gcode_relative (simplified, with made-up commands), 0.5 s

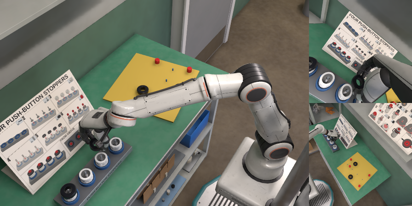R 632 378 128, 4 -1 -100, 100 0 4, 48, tips 22 31 176, 33 100 178, 8 101 177, -14 60 80, -31 60 72. Base. Camera 15 884 1201, 38 -56 -74, -83 -56 0

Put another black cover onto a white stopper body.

G91 G1 X-25.9 Y94.9 Z-7.3 A0.0 B0.2 C-0.2 S33.6
